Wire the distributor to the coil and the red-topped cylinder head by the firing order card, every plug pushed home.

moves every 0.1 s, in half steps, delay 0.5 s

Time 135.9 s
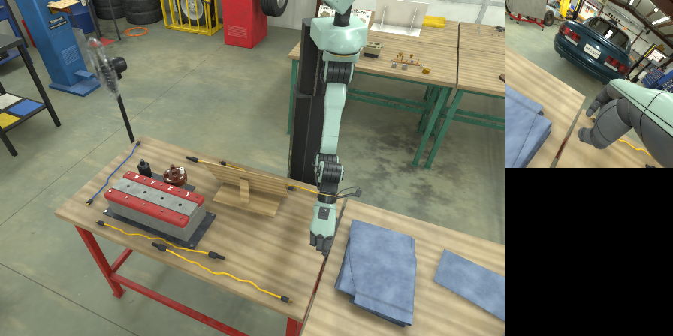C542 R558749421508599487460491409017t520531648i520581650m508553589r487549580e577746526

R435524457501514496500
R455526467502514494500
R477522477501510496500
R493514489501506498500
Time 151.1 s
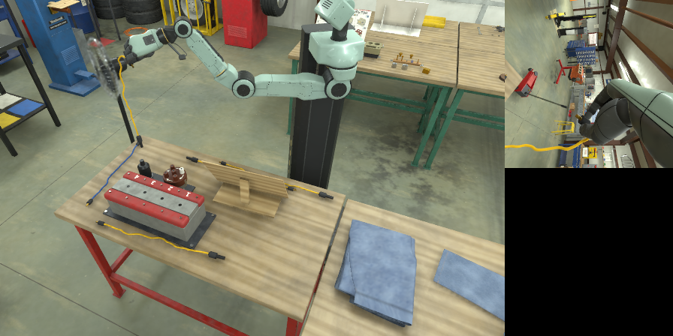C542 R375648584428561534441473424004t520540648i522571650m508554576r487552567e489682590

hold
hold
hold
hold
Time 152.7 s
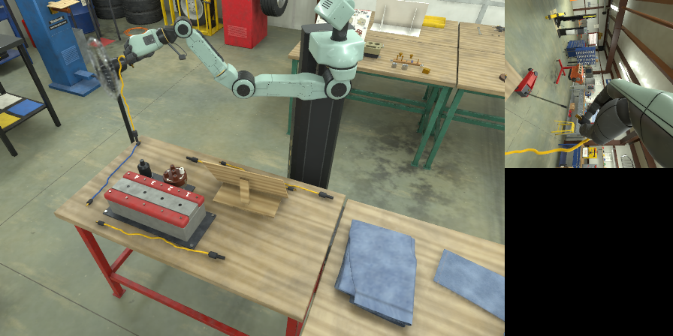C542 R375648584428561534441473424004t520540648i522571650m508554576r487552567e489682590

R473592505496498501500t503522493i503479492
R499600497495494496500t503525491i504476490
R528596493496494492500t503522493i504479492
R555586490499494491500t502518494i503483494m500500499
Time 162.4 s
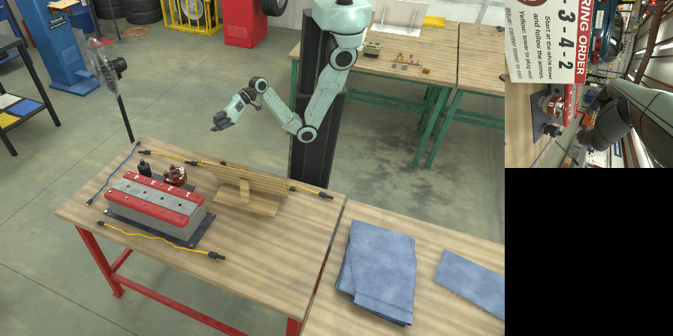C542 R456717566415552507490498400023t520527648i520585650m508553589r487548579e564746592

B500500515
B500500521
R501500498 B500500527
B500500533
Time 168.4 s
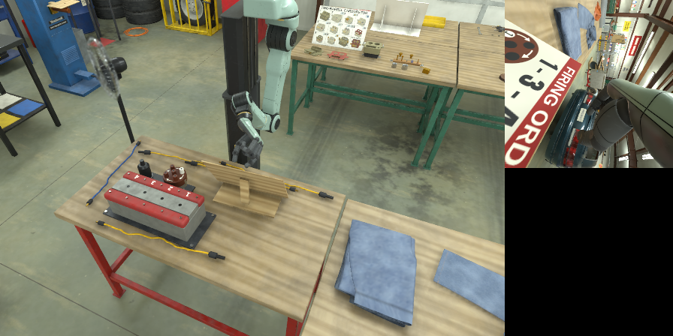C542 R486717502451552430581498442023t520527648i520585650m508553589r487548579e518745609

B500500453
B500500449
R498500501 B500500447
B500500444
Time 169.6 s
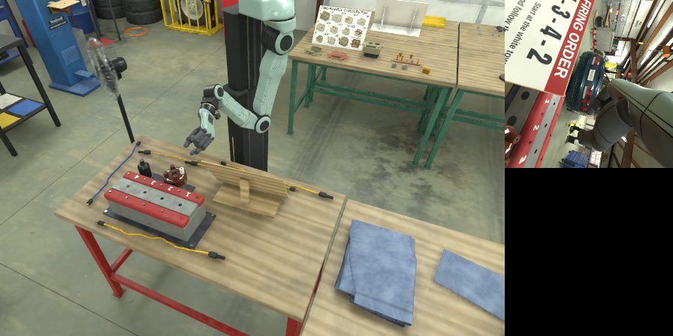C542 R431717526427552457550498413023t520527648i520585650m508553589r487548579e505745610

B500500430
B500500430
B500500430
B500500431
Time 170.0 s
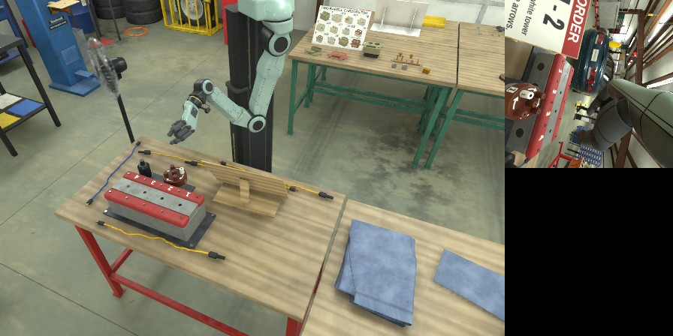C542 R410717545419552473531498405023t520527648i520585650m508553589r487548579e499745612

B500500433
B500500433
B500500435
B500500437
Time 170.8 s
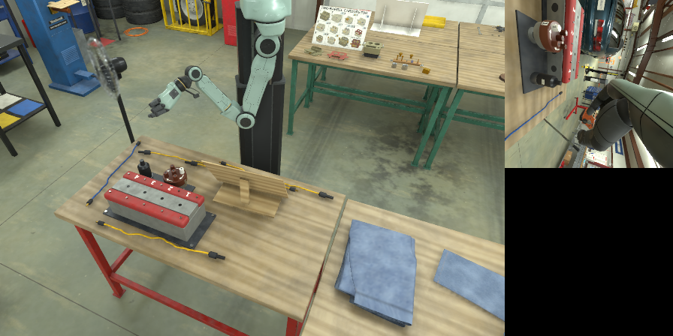C542 R380717597415552509489498401023t520527648i520585650m508553589r487548579e489745621

B500500450
B500500453
B500500456
B500500460
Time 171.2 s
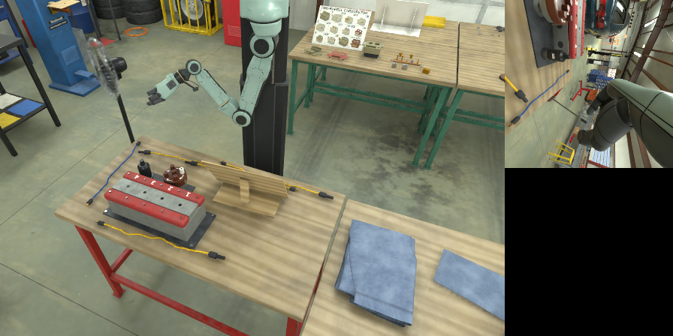C542 R375717623418552524470498405023t520527648i520585650m508553589r487548579e486745626

B500500464
B500500468
B500500472
B500500476
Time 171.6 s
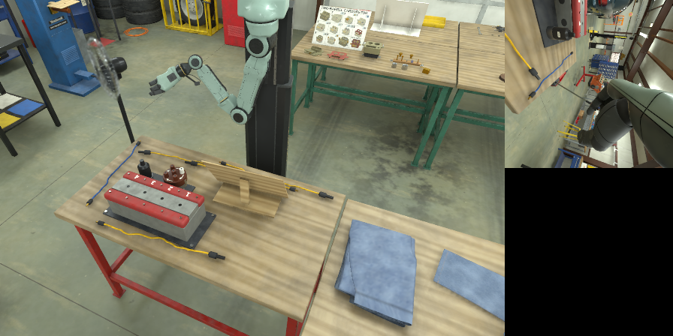C542 R374717646423552537455498411023t520527648i520585650m508553589r487548579e484745630

R500498498 B500500480
B500500485
R500500498 B500500490
B500500494
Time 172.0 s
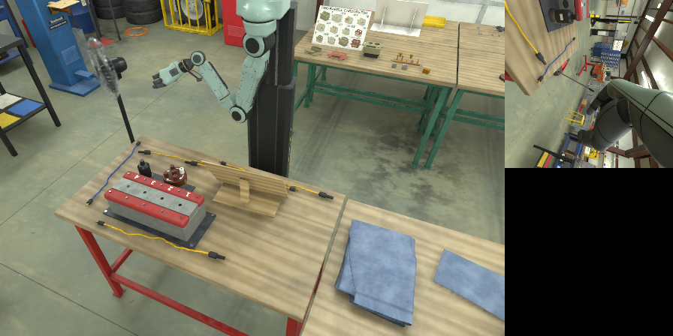C542 R376717662428552546445498416023t520527648i520585650m508553589r487548579e483745633

hold
hold
hold
E504500
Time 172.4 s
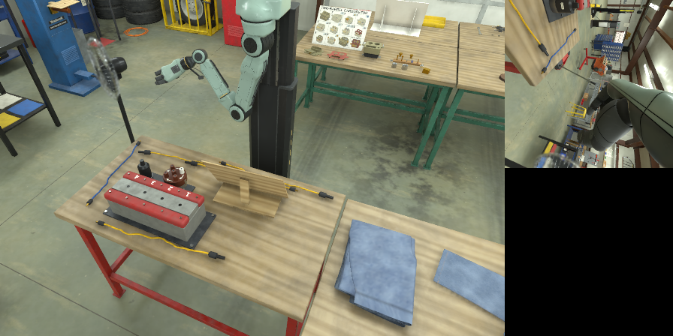C542 R377717670431552550440498420023t520527648i520585650m508553589r487548579e483745635

E521500
E550500
E583500
E612500
E633500
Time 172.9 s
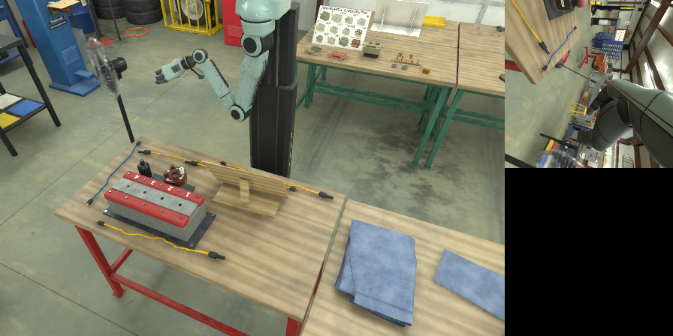C542 R377717671432552551439498421023t520527648i520585650m508553589r487548579e483745636

E645500
E645500
E633500
E611500
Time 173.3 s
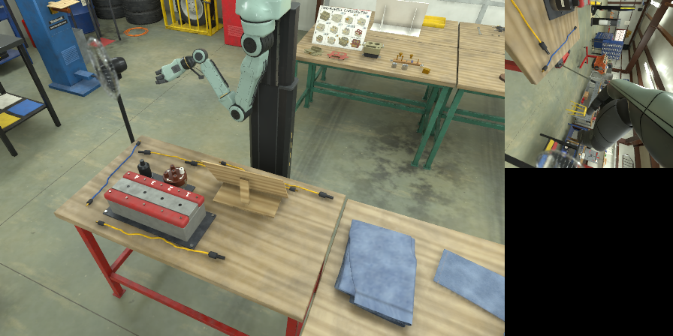C542 R377717671432552551439498421023t520527648i520585650m508553589r487548579e483745636

E581500
E547500
hold
hold
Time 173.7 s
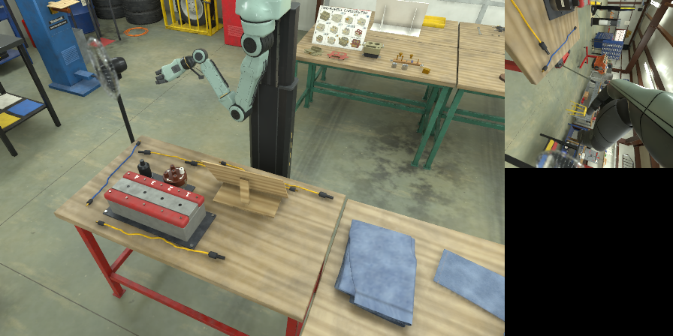C542 R377717671432552551439498421023t520527648i520585650m508553589r487548579e483745636

hold
hold
hold
hold
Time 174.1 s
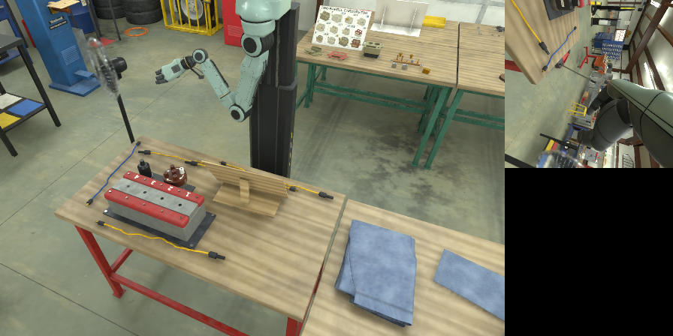C542 R377717671432552551439498421023t520527648i520585650m508553589r487548579e483745636

R500508486499492498500
R500518467500486496500
R500530448499484494500
R500540432499482494500
R497550417497480492500
R498558407496480493500
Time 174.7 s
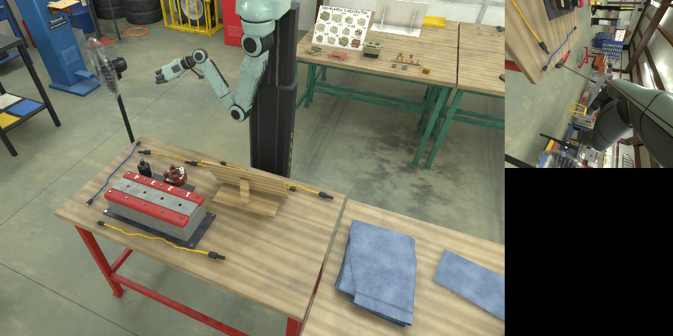C542 R377717671432552551439498421023t520527648i520585650m508553589r487548579e483745636

R497564405496480493500
R495564406496480493500
R495566406496480493500
R494570407496482493500
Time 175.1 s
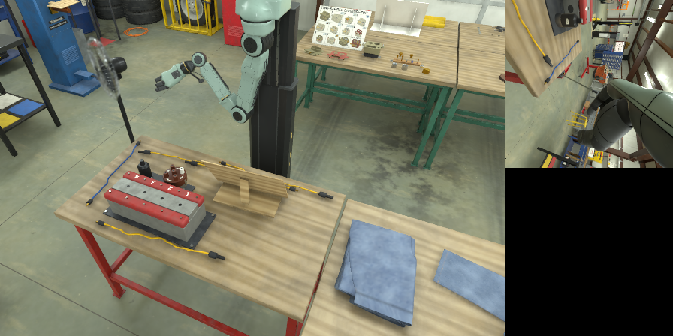C542 R377723660428556542449499414023t520527648i520585650m508553589r487548579e486746632

R492574413496482493500
R490576416496482493500
R488580420497482492500
R483584428497482492500
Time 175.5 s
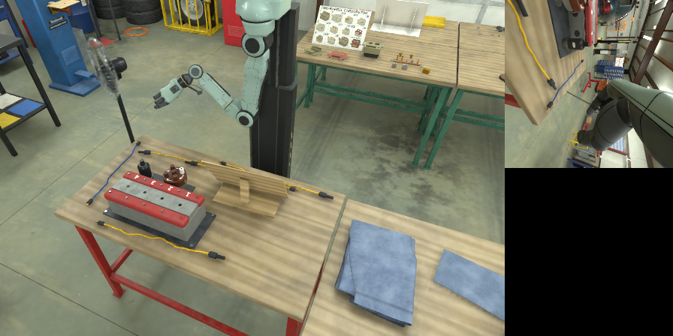C542 R376737639426561530462500407023t520527648i520585650m508553589r487548579e493747626

R480578446497484492500
R482566467499488494500
R485550483500492496500
R489536493499494498500
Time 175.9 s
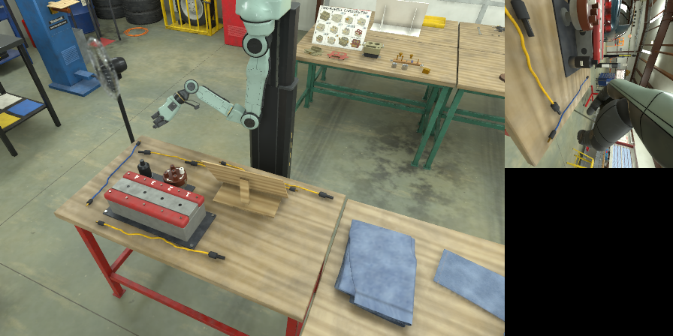C542 R374754618427565519475499403023t520527648i520585650m508553589r487548579e497748623

R493518497499496498500
R498504501
hold
hold
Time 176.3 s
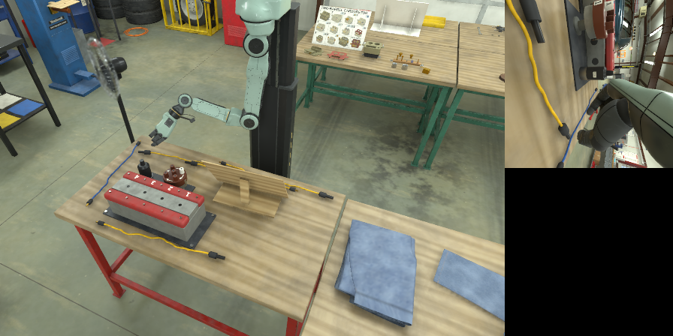C542 R370771605429570510486500401023t520527648i520585650m508553589r487548579e495748622

hold
R479522508
R458546517
R456548516
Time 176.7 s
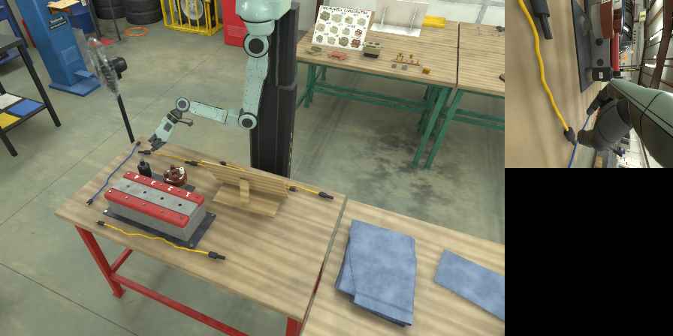C542 R369776604430571508489500401023t520527648i520585650m508553589r487548579e493747622

R464540511
R476530508
R488520503
R494514501
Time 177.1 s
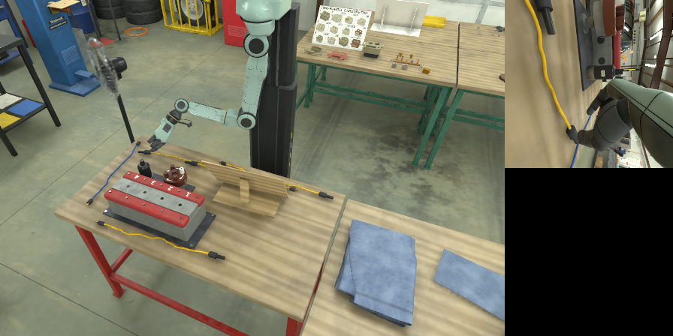C542 R366779606430571508489500401023t520527648i520585650m508553589r487548579e491747623

R498512501
R498506501
R500504500
hold
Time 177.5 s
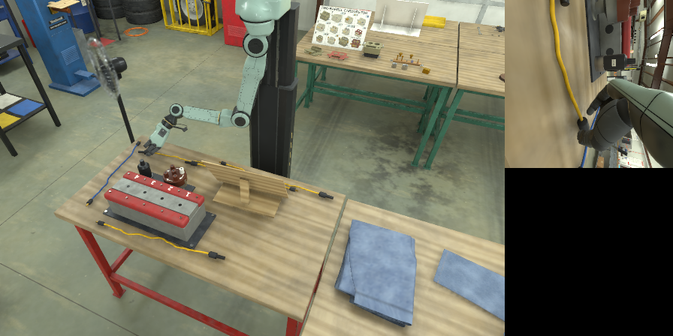C542 R359788608430571508489500401023t520527648i520585650m508553589r487548579e484746624

hold
hold
Rt500503500i500498500
Rt500504500i500496500
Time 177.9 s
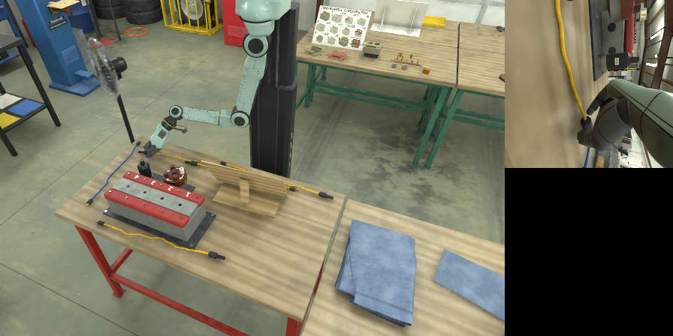C542 R358790608430571508489500401023t520527648i520585650m508553589r487548579e483746624

hold
Rt500503500i500496500
Rt500503500i500496500
Ri500496500
Rt499503500i500496500
Rt499503500i500496500
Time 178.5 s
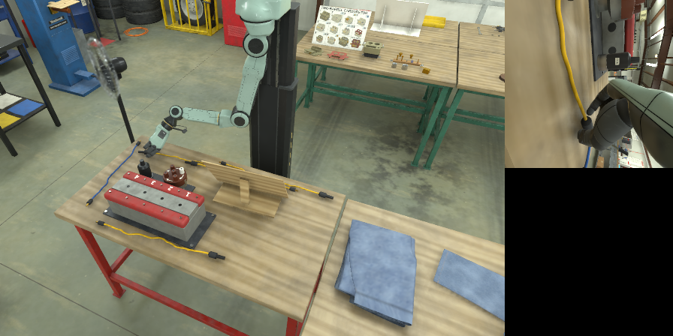C542 R358790608430571508489500401020t520529648i520584650m508553589r487548579e483746624

Ri501496500
Rt500503500i500495500
Rt501505499i501494498
Rt502518495i503482494m500500497r500500497
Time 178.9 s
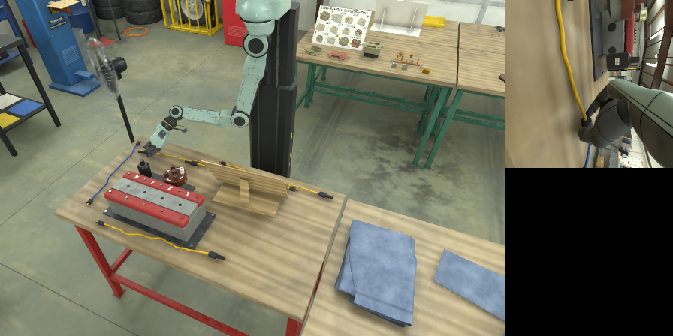C542 R358790608430571508489500401015t520532648i520580650m508553589r487548579e483746624

Rt504531488i506470487m500500496r500500496
Rt504534486i506468486
Rt504535486i506467485m500500496r500500497
Rt504534487m500500496r500500497
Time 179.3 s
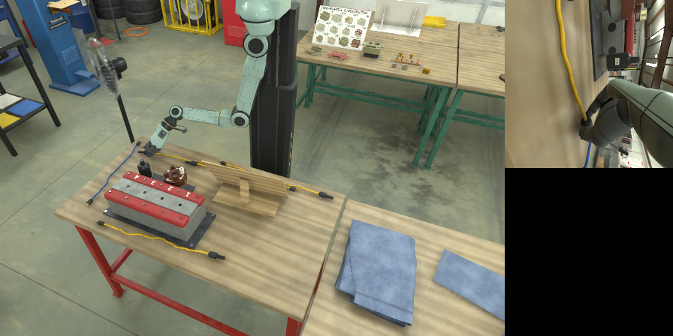C542 R358790608430571508489500401010t519535648i521576650m508553589r487548579e483746624

Rr500500497
Rm500500496r500501497
Rr500501497
Rm500500496r500501497
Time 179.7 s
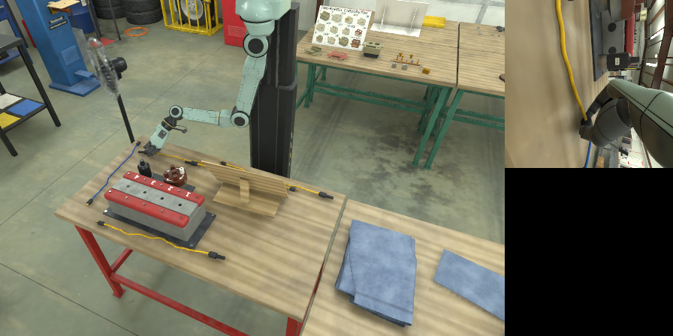C542 R358790608430571508489500401007t520537648i521574649m508553586r487548576e483746624

hold
R497494499m500501497r500501498
R492482498498500497500
R482462495495500492500
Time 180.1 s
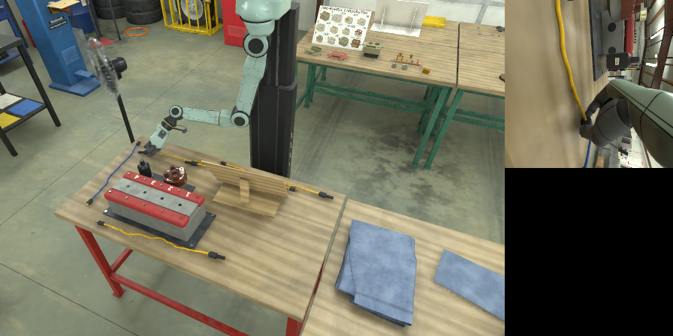C542 R358790608430571508488500401007t519537648i523574650m508553582r487549572e483746624

R474444493493500485500t505533486r500501499
R466422488491502482500
R458402482490502476500
R457392473487502472500
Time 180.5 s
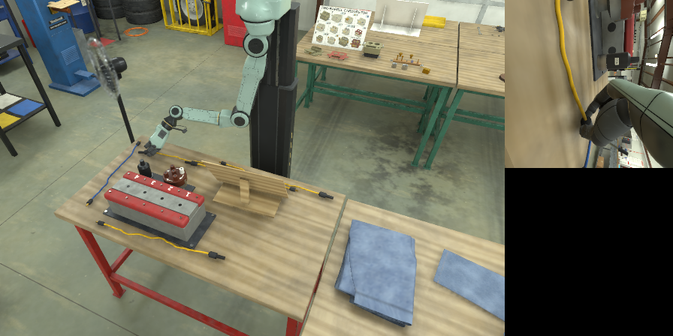C542 R358790608430571508489500401007t519537648i523574650m508553577r487550569e483746624

R460388466487504468500
R467390455489504467500
R476392442489504467500
R489400429489504467500t506533487
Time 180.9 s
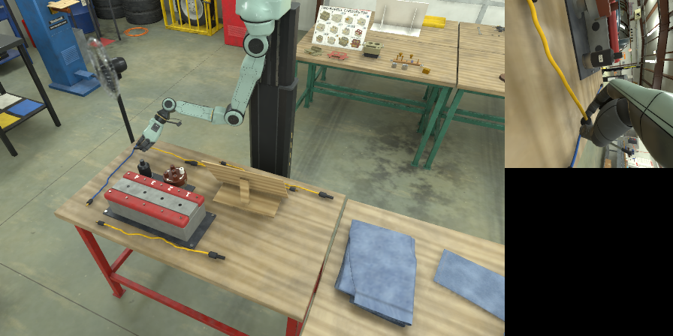C542 R353778606437578505488496401007t519538648i523574650m508554576r487551568e473743625

R500410417490504469500
R509424409491502470500
R519434403491502470500
R526444399490502473500
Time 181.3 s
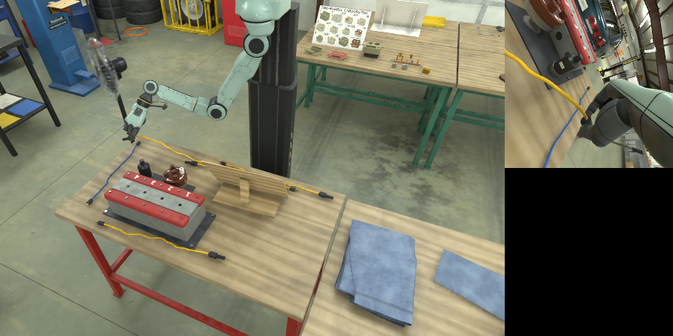C542 R345754599457590498483490402007t519538648i523574650m508554576r487551568e451733625

R531452395491500475500
R536460395493500474500
R539466393493502474500
R541472392491502475500
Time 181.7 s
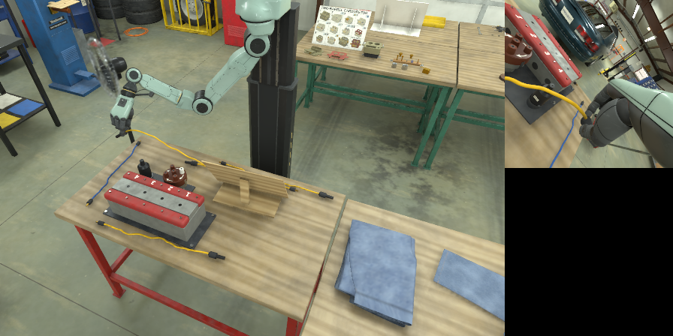C542 R346735580479598492478488403007t520538648i523574650m508554576r487551568e436721619

R544478392493502474500
R546486393493502474500t507533486i504467485
R548492392493502474500
R546500393492504472500
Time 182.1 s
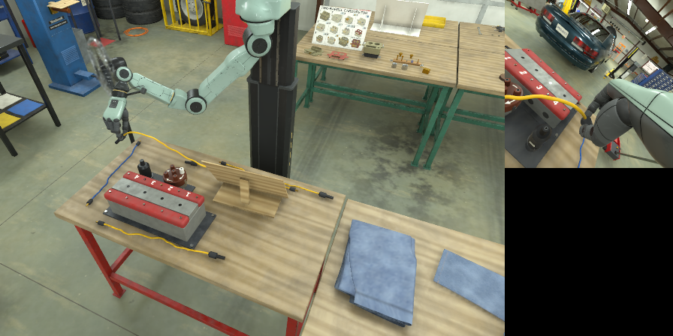C542 R353724557500599487474487404007t520538648i523574650m508554576r487551568e430714608

R546512393493506469500
R544530401492508465500
R538550415492510460500
R526566439493510462500
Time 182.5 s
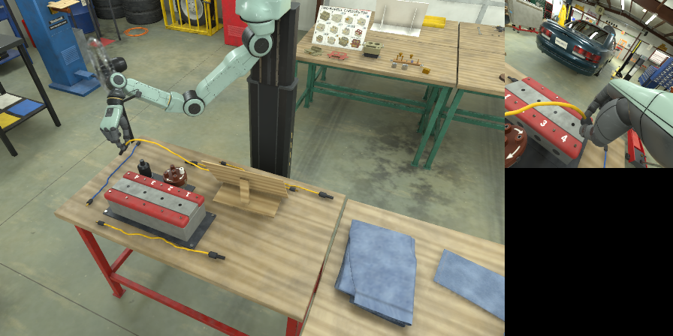C542 R364719532520596482470488405007t520538648i523574650m508554576r487551568e429709596

R511572472496512467500
R500562496496512474500
R496546505497510483500
R495528508497506492500
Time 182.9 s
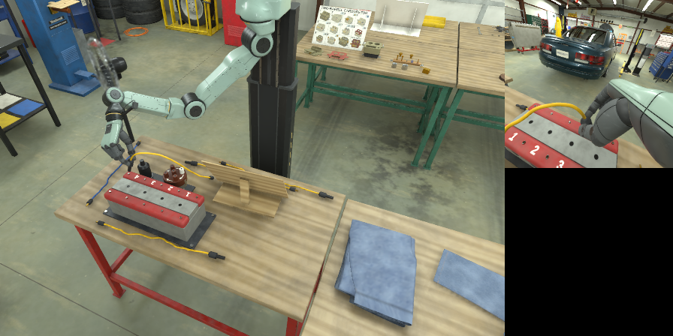C542 R375721509542588476464492407008t522537648i522574650m508554576r487551568e430706586

hold
hold
hold
hold
